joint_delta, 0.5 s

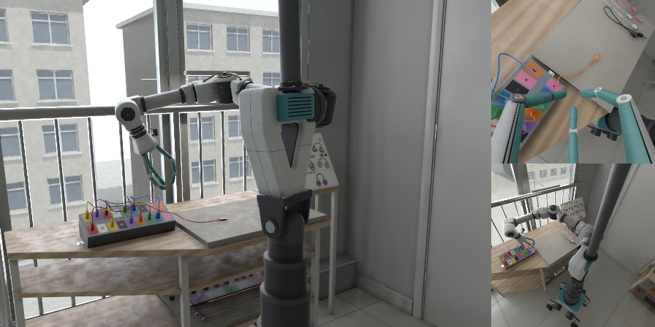R joints 102 6 -108 67 -83 102 66, 549 -21 193, -9 -42 -90, -99 15 3, 28, tips 0 -20 199, 18 10 199, -18 10 199. Torso joints 345. Base. Camera -628 870 533, 65 -74 -18, -75 -66 -1

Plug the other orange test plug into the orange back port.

R504546364526562548373501t500500500i501500500m500500500 T498
